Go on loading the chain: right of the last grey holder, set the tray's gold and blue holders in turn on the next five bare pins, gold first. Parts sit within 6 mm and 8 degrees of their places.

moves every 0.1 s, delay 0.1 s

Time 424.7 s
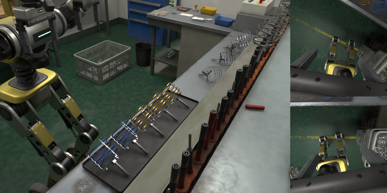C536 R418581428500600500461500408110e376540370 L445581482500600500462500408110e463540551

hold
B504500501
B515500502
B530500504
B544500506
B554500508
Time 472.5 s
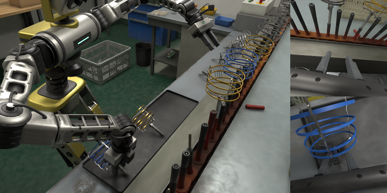C536 R481670372489599508557500582032e429587338 L580601478559563449433503426040e502564562

R500500500500500500468
hold
hold
hold
hold
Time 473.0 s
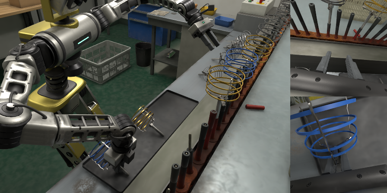C536 R481670372489599508557500582011e429587338 L580601478559563449433503426040e502564562

hold
R501487500
R502473499
R505459497499502499500
R508452495498505498500
R512451492495516495500e492482500
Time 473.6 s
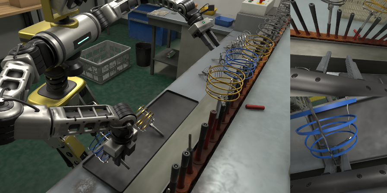C536 R483657372491599507558500581011e426583338 L580601478559563449433503426040e502564562

R514456491492527490500e489481500
R513464491490534487500e489487500
R513470491491536485500e489494499
R513474491494537483500e488495499
R513474491496537481500
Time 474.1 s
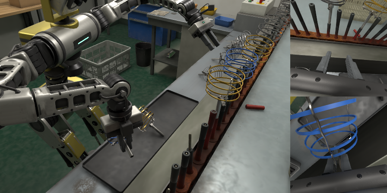C536 R490637367512599492592492539011e420576337 L580601478559563449433503426040e502565562

R513474492497537480500
R514474491499536478500
R514473491502535476500
R514473491504533475500
R514474490505532474500
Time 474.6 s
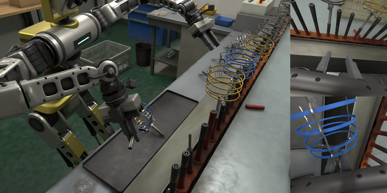C536 R497623362540588473586454476011e416575337 L580601478559563449433503426040e502565562

R515474490507531473500e496497500
R515474490509529472500
R515473490510527470500
R515474490512526469500
R515474490514524468500
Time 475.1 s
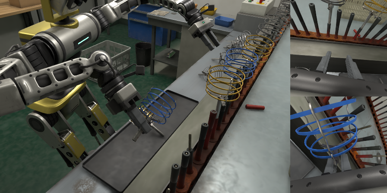C536 R505608357562566457528431434011e414575337 L580601478559563449433503426040e502565562

R515474490515522467500
R516473489515520466500
R516474489516517466500
R517475489518514465500
R519473487518512464500e504503500
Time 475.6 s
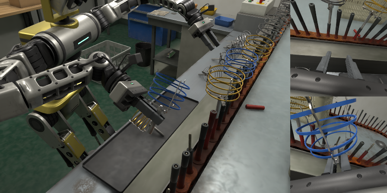C536 R514594351576537447463458417011e415577337 L580601478559563449433503426040e502565562

R522472485517510466500
R527473482514506474500
R529479480509503483500
R524489483504501491500
R516497488
